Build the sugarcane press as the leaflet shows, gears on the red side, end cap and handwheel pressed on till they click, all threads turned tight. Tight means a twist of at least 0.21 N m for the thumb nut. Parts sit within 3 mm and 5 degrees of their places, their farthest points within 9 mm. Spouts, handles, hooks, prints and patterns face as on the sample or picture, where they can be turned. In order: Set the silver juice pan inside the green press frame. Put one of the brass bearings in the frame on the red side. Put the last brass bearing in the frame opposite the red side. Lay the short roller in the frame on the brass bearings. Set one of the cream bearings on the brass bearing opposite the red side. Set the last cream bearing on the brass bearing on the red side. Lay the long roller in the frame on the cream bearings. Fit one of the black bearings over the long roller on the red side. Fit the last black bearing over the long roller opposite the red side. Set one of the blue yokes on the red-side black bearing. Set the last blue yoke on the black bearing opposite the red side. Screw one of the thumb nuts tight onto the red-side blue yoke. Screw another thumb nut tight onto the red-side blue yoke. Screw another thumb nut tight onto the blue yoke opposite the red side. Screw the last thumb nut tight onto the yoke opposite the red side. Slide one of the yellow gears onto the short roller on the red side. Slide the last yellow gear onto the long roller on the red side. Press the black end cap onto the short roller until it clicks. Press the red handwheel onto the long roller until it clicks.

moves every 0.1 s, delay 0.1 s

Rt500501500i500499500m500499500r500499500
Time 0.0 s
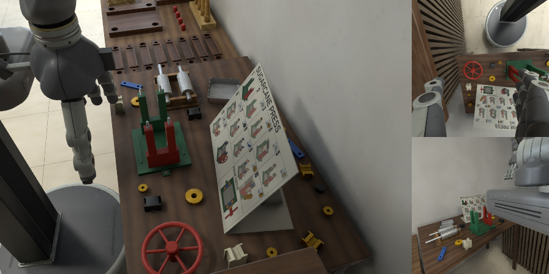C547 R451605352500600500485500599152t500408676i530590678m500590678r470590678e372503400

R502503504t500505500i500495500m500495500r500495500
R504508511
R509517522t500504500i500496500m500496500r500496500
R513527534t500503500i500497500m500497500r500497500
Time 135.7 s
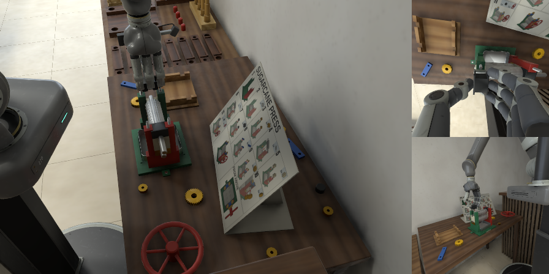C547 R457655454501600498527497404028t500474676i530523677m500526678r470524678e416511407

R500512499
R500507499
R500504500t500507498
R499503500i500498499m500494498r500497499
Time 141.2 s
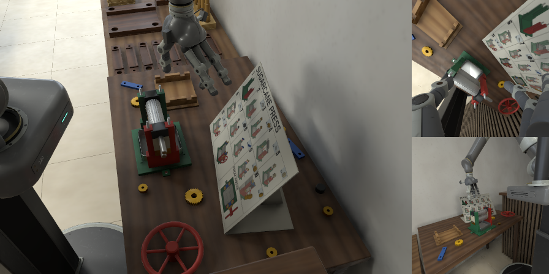C547 R487643443501600494582496442109t500430676i530624657m500563678r470625657e427512399

R532489488498475500500i500498502m500487500r500498502
R532489490498475500500t500500499i500501500m500499500r500501500
R531488490498475500500t500503500
R530487489498475499500
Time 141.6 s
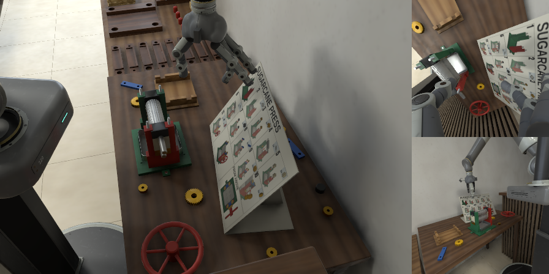C547 R500639439503600492596495473097t500435676i530624657m500556678r470624657e433513396

R530487489498475499500t500503500
R530487489499475499500
R530488489499475499500
R530489489498475499500
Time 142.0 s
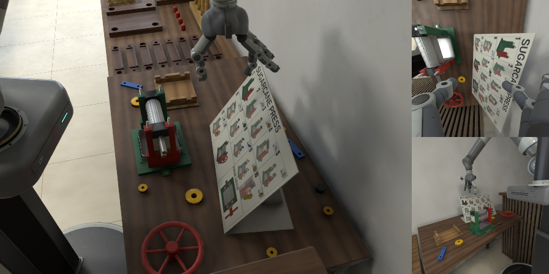C547 R515633433507599492598494516098t500438676i530625657m500559678r470623658e438515393

R529491490498475499500
R530493489499475499500
R531494488499475498500
R532497488499475498500
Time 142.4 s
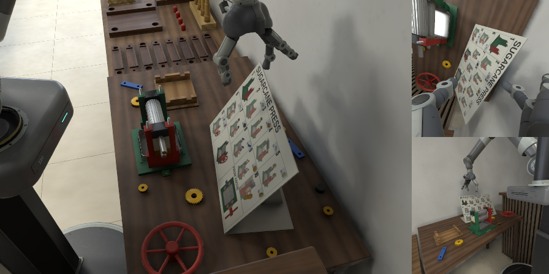C547 R529629429511599493585494553098t500438676i530625657m500559678r470623658e444517390

R532501489499475498500
R532505488500475498500
R531508488500475498500
R530512487500475498500
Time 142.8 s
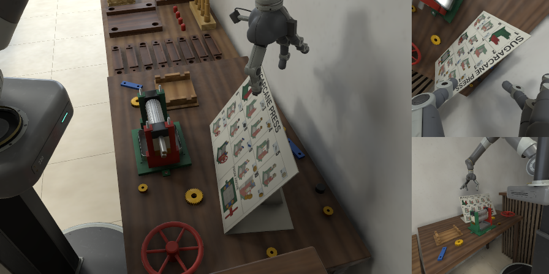C547 R543629424515599497558493581098t500438676i530625657m500559678r470623658e451521385

R529516489500475498500
R528519490500475498500
R527521489500475498500
R527523489501475497500
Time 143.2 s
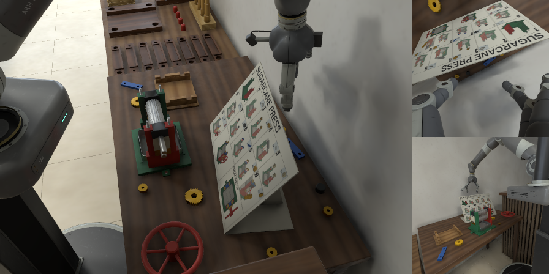C547 R556635419517598503523493597098t500438676i530625657m500559678r470623658e461528379

R526526490501475497500
R525528492501475498500
R524531493501474498500
R523534494501474498500
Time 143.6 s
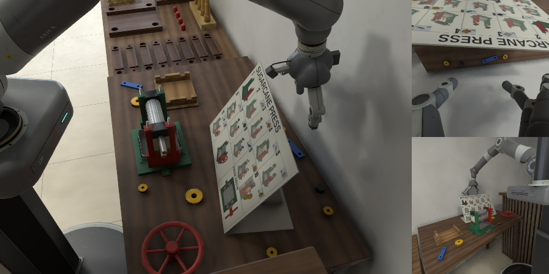C547 R567647414517598510485492599098t500438676i530625657m500559678r470623658e471540372

R521537496501475498500
R516538500502477498500
R509536505502480498500
R504533508501487498500
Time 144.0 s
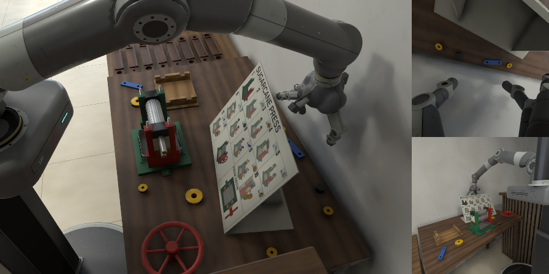C547 R576663413513597518449491585098t500438676i530625657m500559678r470623658e482558367

R500532512
R496534516499503499500
R494537520498507499500
R492538525498508499500
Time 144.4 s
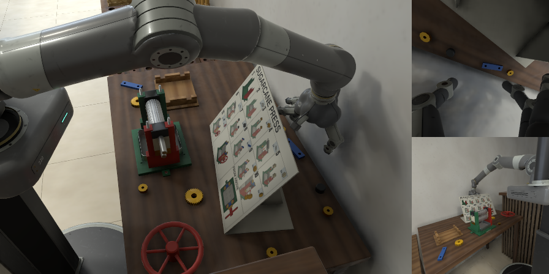C547 R577678418513597520440492580098t500438676i530625657m500559678r470623658e485568369

R493537527497509499500
R494533525496510500500
R495527521496509500500
R497518516498506500500
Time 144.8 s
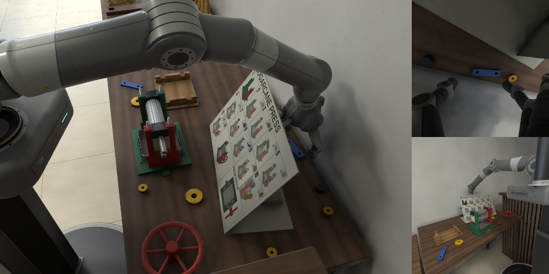C547 R574692428515598515450495586098t500438676i530625657m500559678r470623658e486577381

R499511510499504500500
R499506505499502500500
R499503502
hold
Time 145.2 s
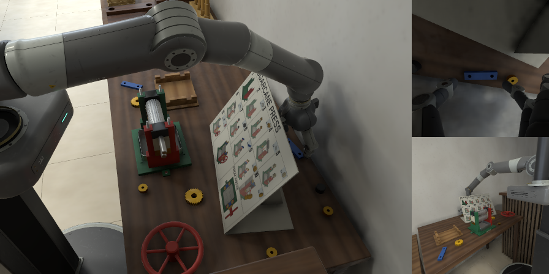C547 R573700434516598510458498591098t500438676i530625657m500559678r470623658e486582388

hold
hold
R500505500
R501511500
R501514500
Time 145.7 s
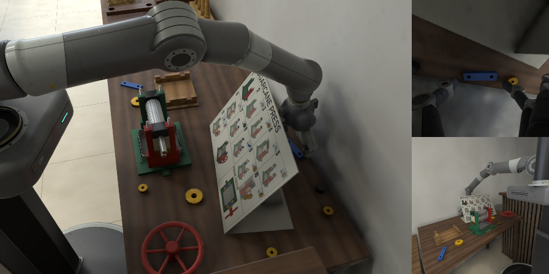C547 R573701434516598510458498591098t500438676i530625657m500559678r470623658e486583388

R501513501499500500500
R500510500
R500506500
R500503499
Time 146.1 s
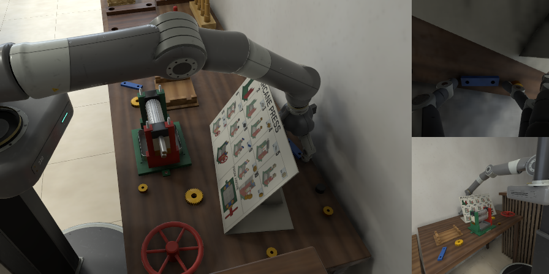C547 R573707434515598509458499591098t500438676i530625657m500559678r470623658e486589390

R500502500
hold
hold
hold
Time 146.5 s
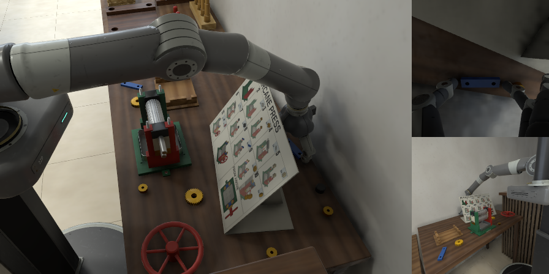C547 R573707434516598508458499591098t500438676i530625657m500559678r470623658e486589390

R500501501t500505500m500495500
R500501502
Rm500495500
Rt500504500m500496500
hold
